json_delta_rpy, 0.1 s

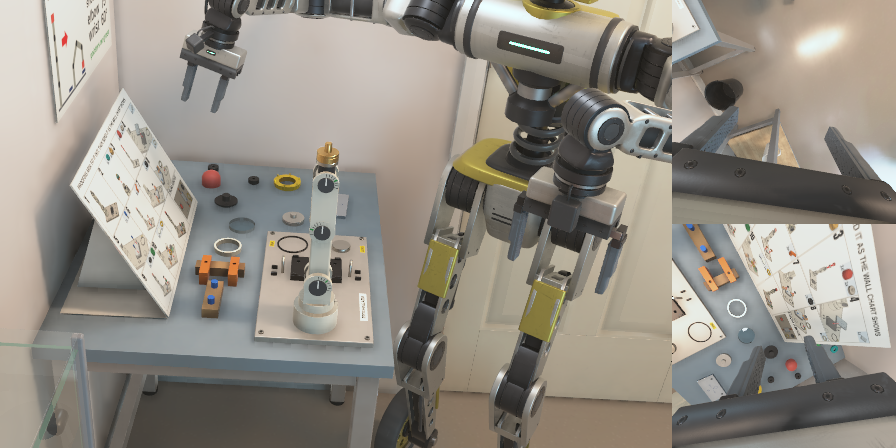R 331 -551 298, 16 -20 -97, 36 -90 25, 50. L 528 235 353, 0 0 -100, 0 100 0, 110. Base. Camera 1469 452 936, -74 -44 -51, -55 83 8

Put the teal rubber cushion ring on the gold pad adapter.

{"right": {"position": {"x": -5.2, "y": -16.1, "z": -4.3}, "rotation": {"roll": -0.5, "pitch": -1.6, "yaw": -3.9}}}
